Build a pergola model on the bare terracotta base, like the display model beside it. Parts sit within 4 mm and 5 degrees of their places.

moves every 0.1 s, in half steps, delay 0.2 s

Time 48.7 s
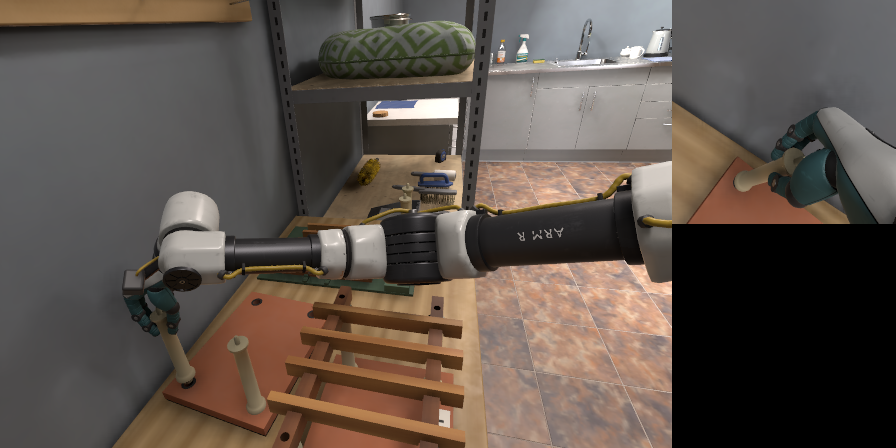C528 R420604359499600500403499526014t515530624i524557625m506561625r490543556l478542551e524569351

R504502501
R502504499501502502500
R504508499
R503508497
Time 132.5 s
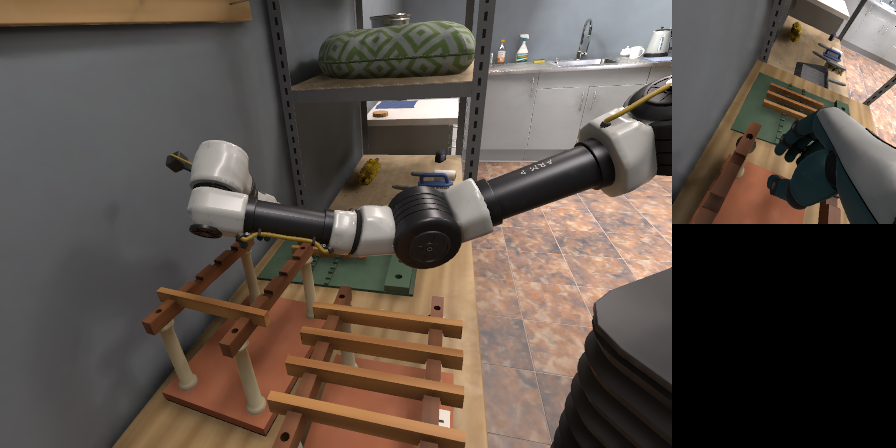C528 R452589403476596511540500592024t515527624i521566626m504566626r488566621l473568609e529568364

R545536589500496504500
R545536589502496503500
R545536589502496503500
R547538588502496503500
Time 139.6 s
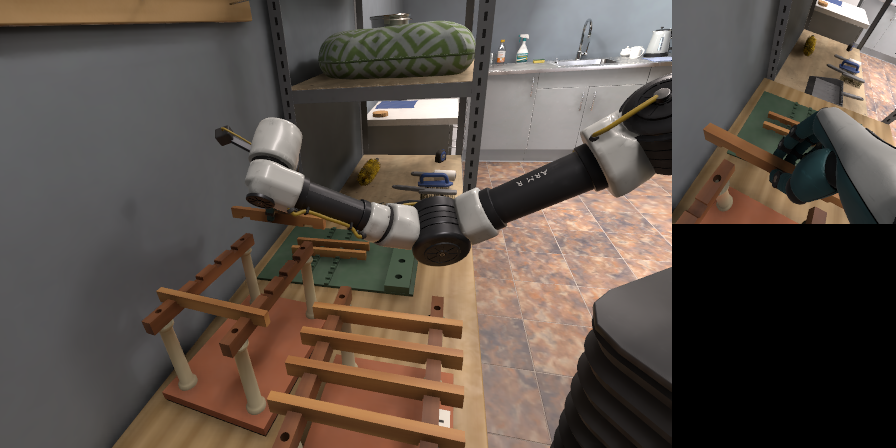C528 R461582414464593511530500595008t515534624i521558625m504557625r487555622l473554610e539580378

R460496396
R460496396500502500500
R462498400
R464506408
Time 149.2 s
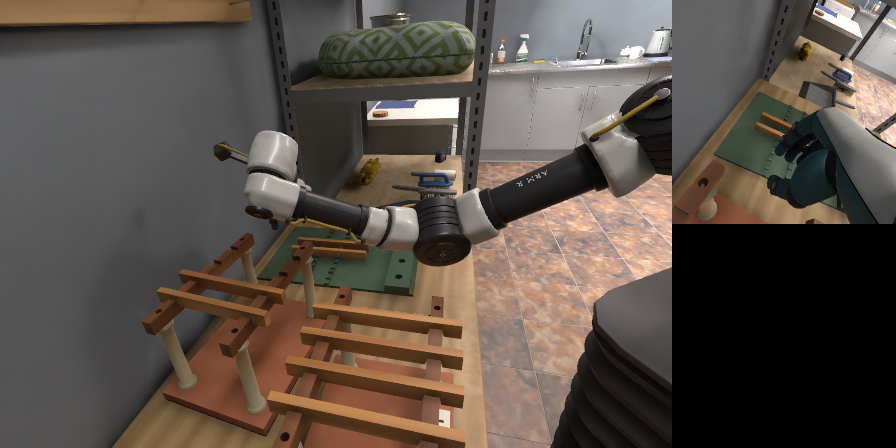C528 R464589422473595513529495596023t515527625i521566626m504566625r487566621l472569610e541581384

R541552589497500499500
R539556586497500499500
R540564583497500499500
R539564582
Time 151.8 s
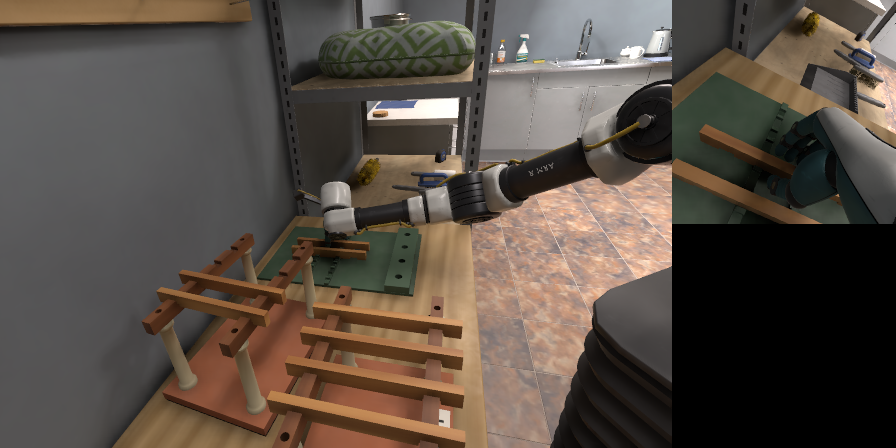C528 R486637474475597507529500596023t515527625i521566626m504566625r487566621l472569610e566582413

Rt500507500i500494500m500495500r500495500l500494500
hold
Rt500506500i500494500m500495500r500495500l500494500
Rt500506500i500494500m500495500r501500500l500494500
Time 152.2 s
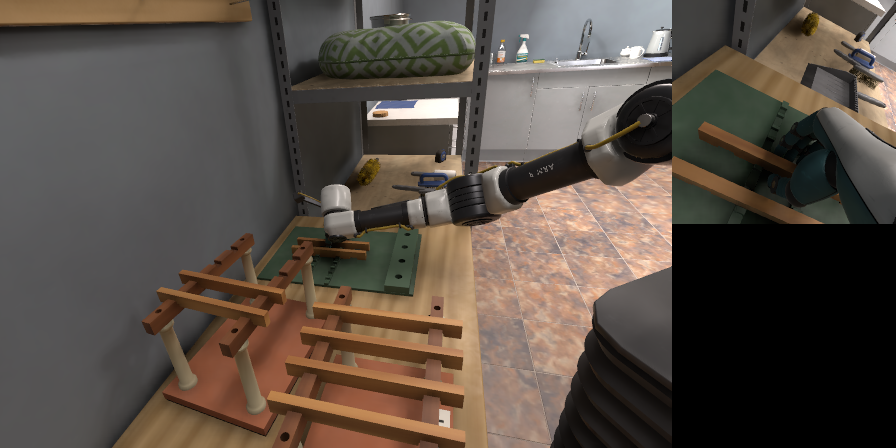C528 R487638474476597508529500596018t515531625i521563626m504564625r487564622l472566610e566583413

Rt500506500i500494500m500495500l500494500
Rt500501499i500498499m500495500r500501500l500494500
Rt501505498i500496498m500500499r500499500l500495499
Rt501511497i500494498m500500499l501498499
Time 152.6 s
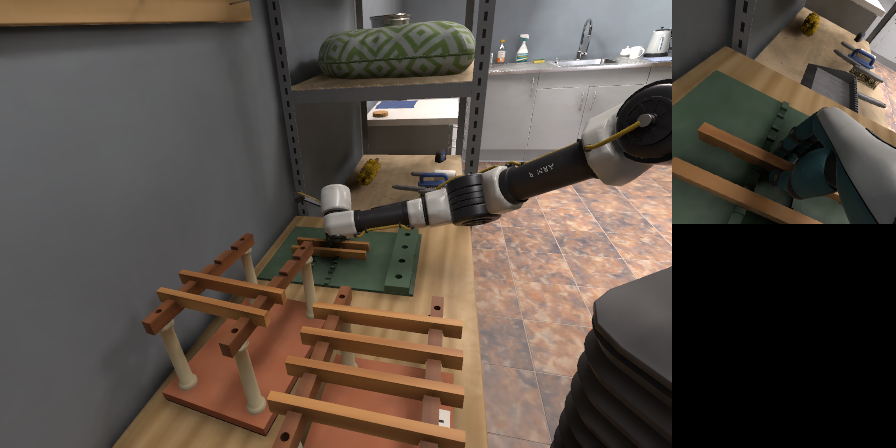C528 R487638474476597508529500596009t515534626i521558627m504559626r488563622l472558610e566583413

Rt501513496m500500499
Rm500498499r500499500
Ri499493497l501500500
Rt500510497i499492497r500498499
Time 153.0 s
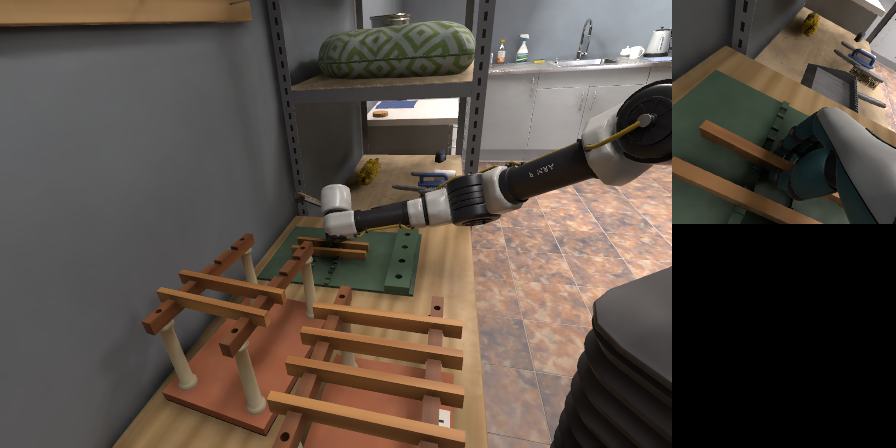C528 R487638474476597508529500596008t515536625i521558626m504559625r488562622l472557609e566583413

hold
hold
Rr500501500l499499500
hold
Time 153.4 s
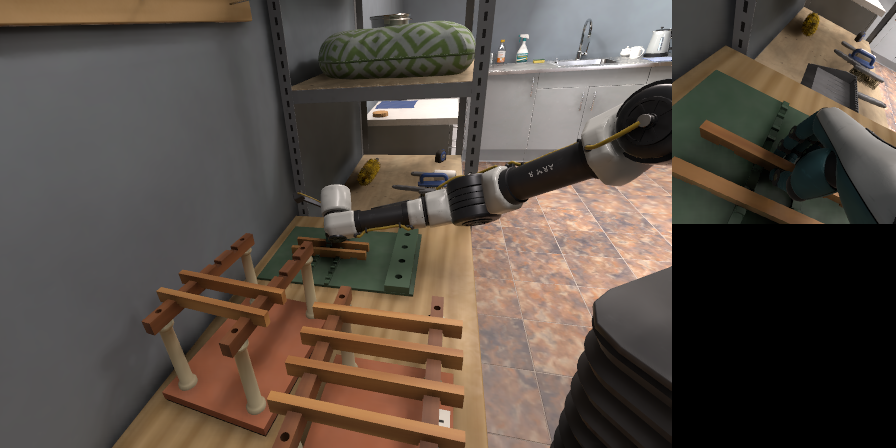C528 R487638474476597508529500596008t515536625i521558626m504559625r488561621l473557609e566583413

R503494496
hold
hold
hold
R503480496
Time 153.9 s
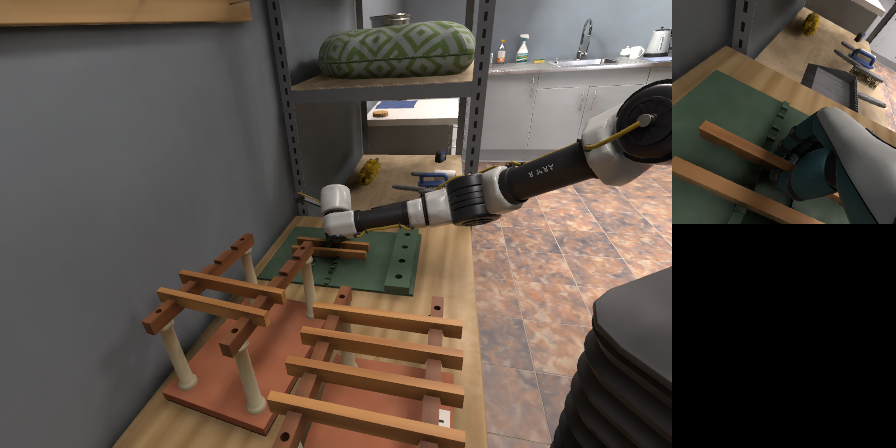C528 R486638474476597508529500596008t515535625i521558626m504559625r488562621l472557610e566583413

R503464496l501498499
R503440496
R503424494
R495410478l500501500
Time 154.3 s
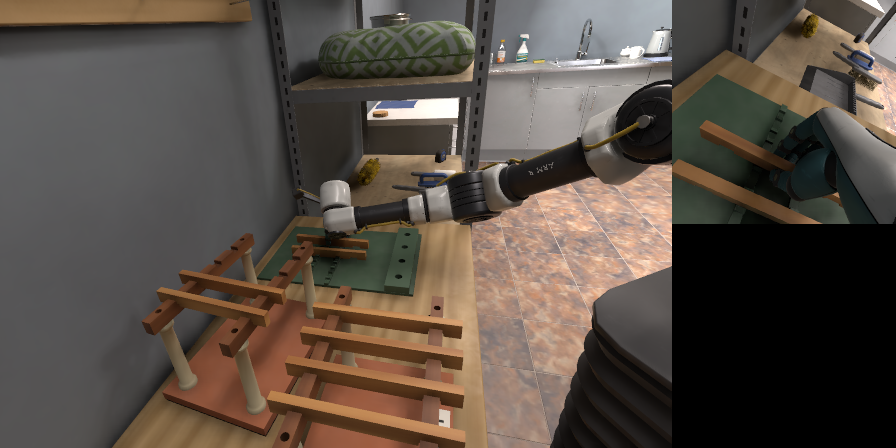C528 R486634474475597508529500596008t515535625i521558626m504559625r488562621l472557609e567582414

R485406456
R476414433
R470426421
R466434414
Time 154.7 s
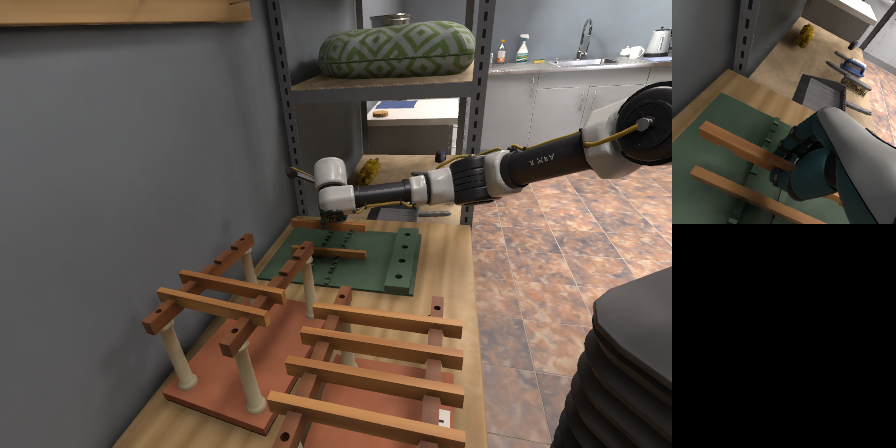C528 R484618469475597508529500596008t515535625i521558626m504559625r488562621l472558609e569575420

R466438414500502500500
R466440411
R465442409
R464444410
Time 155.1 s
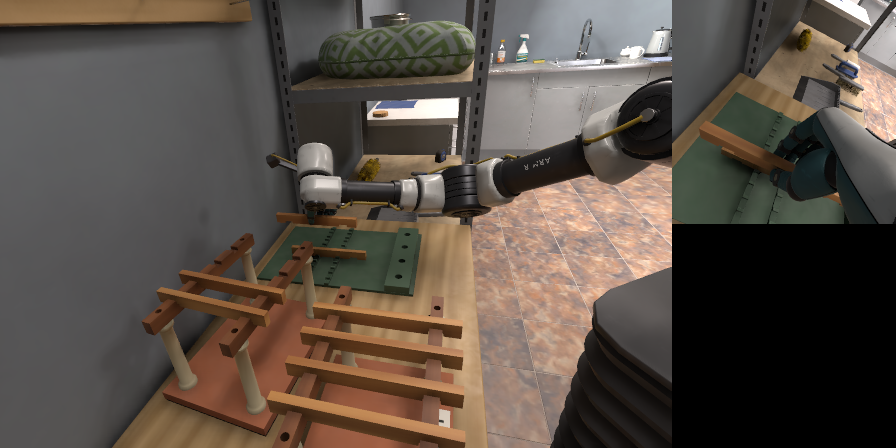C528 R477605452475597508530500595008t515535625i521558626m504559625r488562621l472558609e562578414

R464448410
R463452409
R462454404500502500500
R462458402
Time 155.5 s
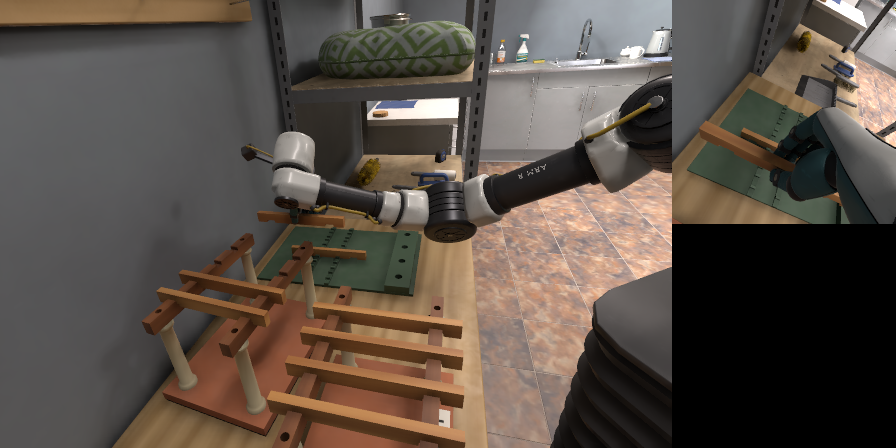C528 R470595434476597508530500595008t515535625i521558626m504559625r488562621l472558609e549581398

R462462402
R462468404
R463470401499500503500
R462472400
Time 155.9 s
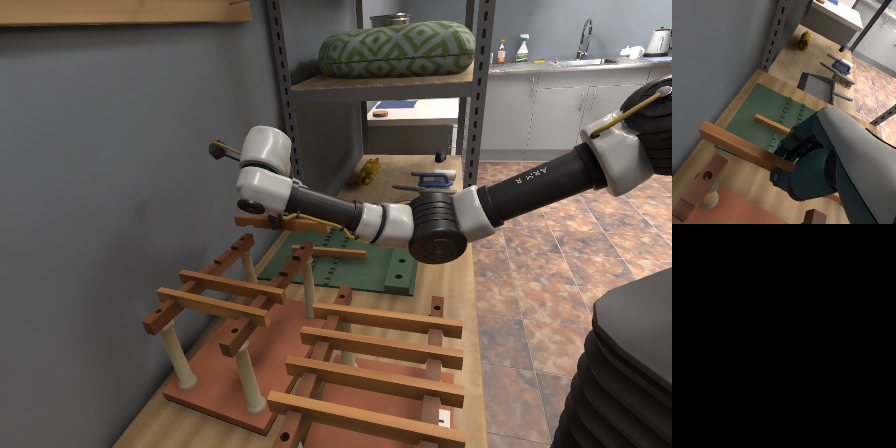C528 R462587415476597508531499595008t515535625i521558626m504559625r488562621l472558609e538578380

R461474401498502501500
R463482409
R469494419
R482514448
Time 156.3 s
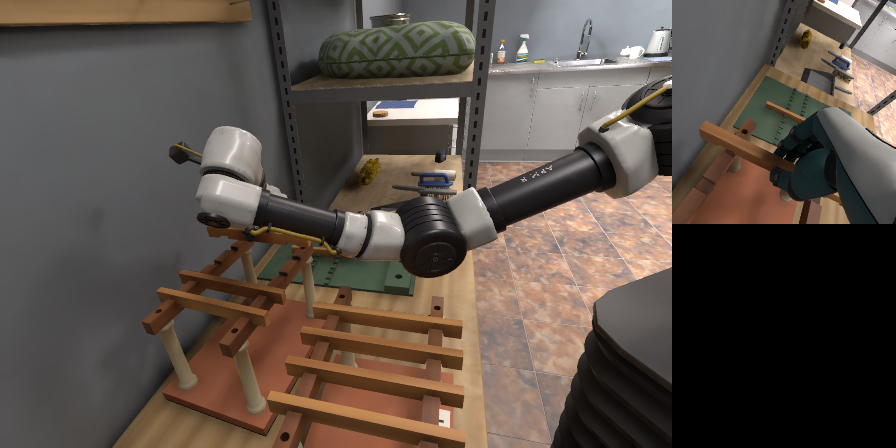C528 R453583396475597508532500595008t515535625i521558626m504559625r488562621l472558609e531571363

R494528476
R502524495
hold
hold
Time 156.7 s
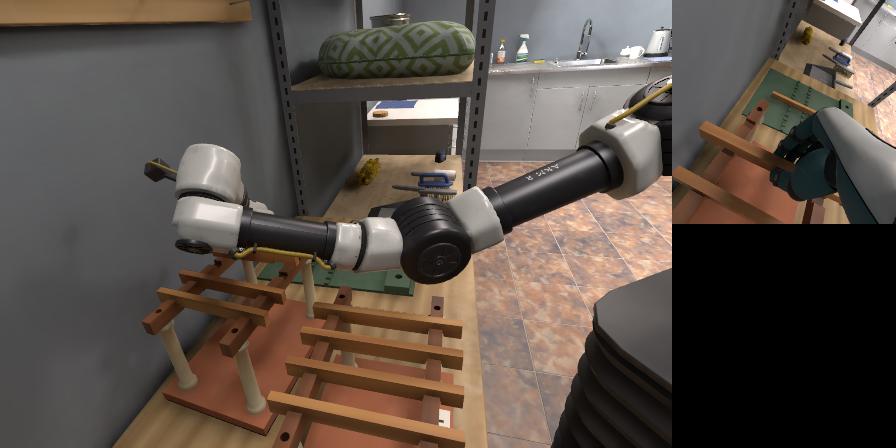C528 R450586387476597508532500595008t515535625i521558626m504559625r488562621l472558609e529567354

hold
R504498500
R503500501501502502500
R504504503501506502500
R504506503
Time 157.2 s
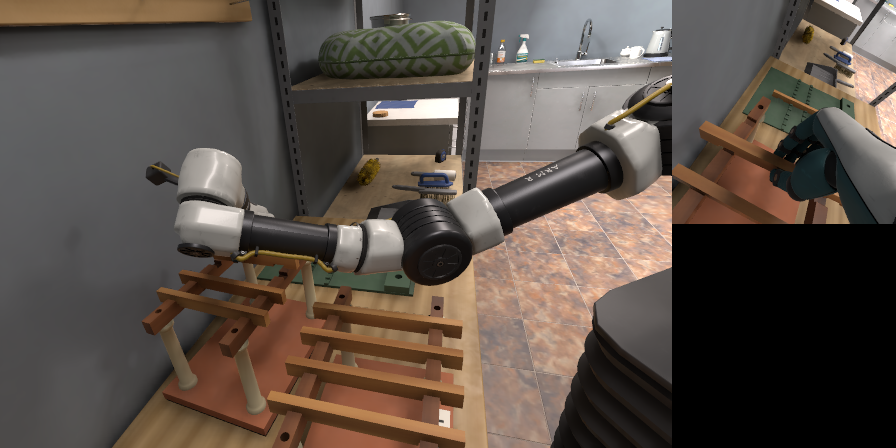C528 R450587387475597508532500595008t515535625i521558626m504559625r488562621l472558609e529568354

R504508500500506500500
R504508500
R503508498500504500500
R503506501
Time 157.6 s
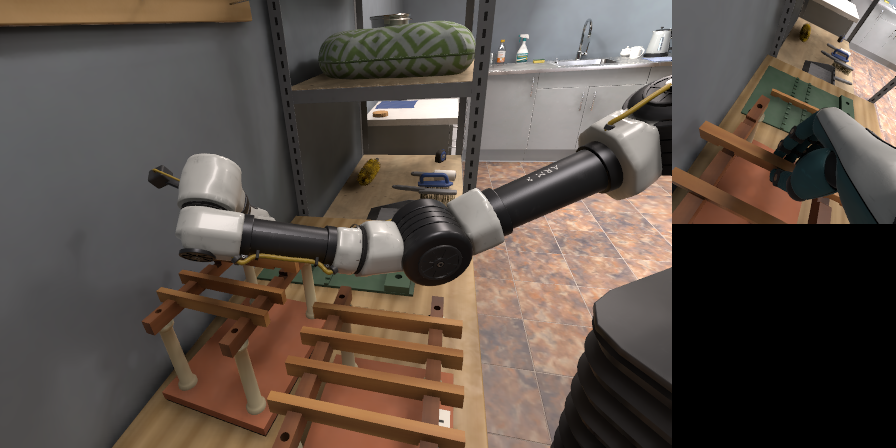C528 R450589387475596509535500594008t515535625i521558626m504559625r488562621l472558609e529568354

R502506499
R503506498
R503506498
R503506498
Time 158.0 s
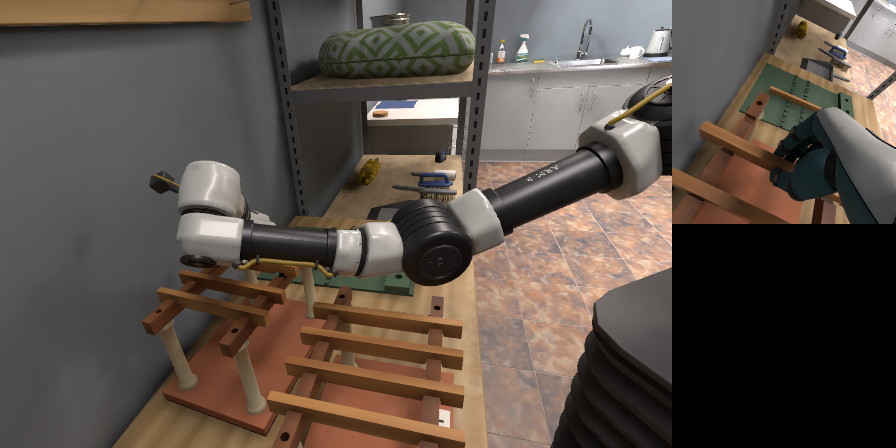C528 R449591387475596509536500593008t515535625i521558626m504559625r488562621l472558609e529568354

R504506500
R504508500
R503506498
R503506498
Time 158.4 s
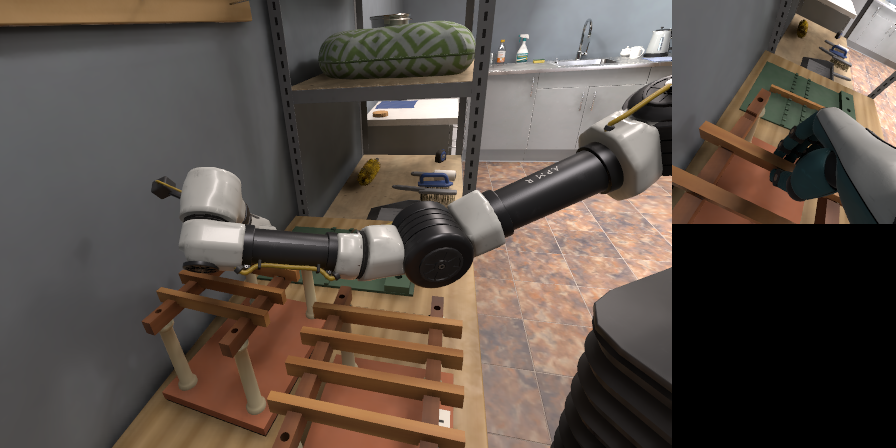C528 R450593387475596509536500593008t515535625i521558626m504559625r488562621l472558609e530569354

R503504498
hold
hold
R502500499t500506499i500496499m500499500
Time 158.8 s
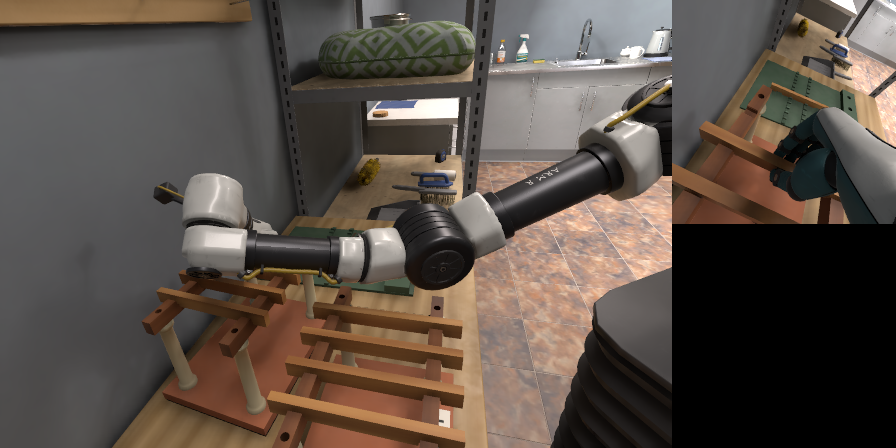C528 R450595387475596509536500593008t515535625i521558626m504559625r488562621l472558609e530570354

Rt500501500i500499500m500499500
Rt500498500i500502500m500502500r500502500l500502500
Rt500496500i500504500m500504500r500505500l501503500
Rt500493500i500508500m500507500r500506500l499509500
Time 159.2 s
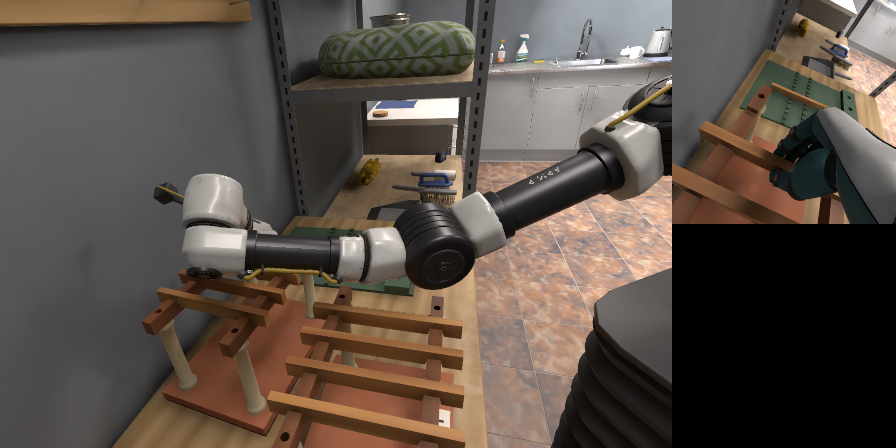C528 R450595387475596509536500593009t515534625i521559626m504559625r488562621l472558609e530570354

Rt500495499i500506499m500504500r500502500l500507500
Ri500503499r500498500l500505500
Rt500500499
Ri500499500l500501500
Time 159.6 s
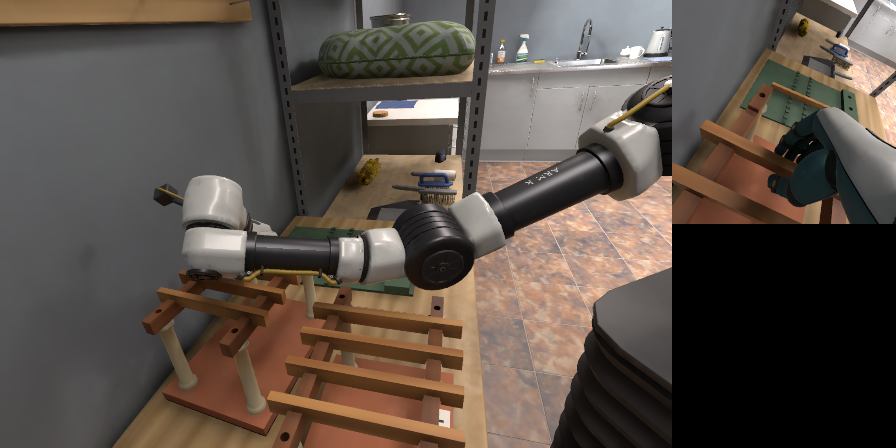C528 R449596387475596509536500593021t515529625i521565625m504565625r488567621l472566609e530570354

hold
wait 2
R504478500t500499500i500501500m500501500r500502500l500501500
R505462502
R511446515l500501500
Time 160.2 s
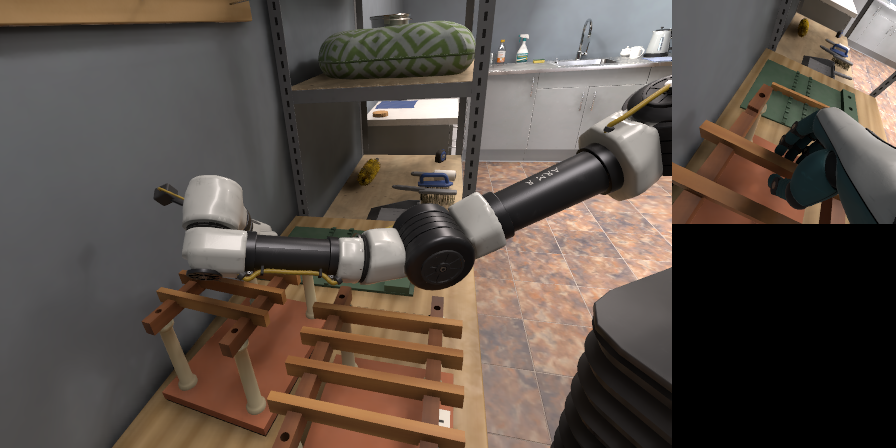C528 R450596387475596509536500593021t515529624i521565625m504565625r488565621l473567609e530570354

R519448533
R532466565500498500500
R544490590
R552504606500496500500
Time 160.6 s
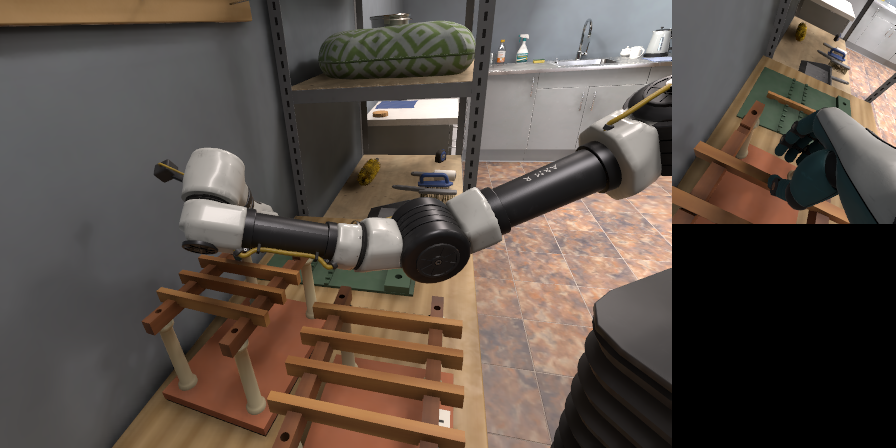C528 R451586392475596509536500593023t514528624i521566625m504566625r488567621l473568609e529569356

R552506606
R551512604500496500500
R550518602
R549526603502496499500
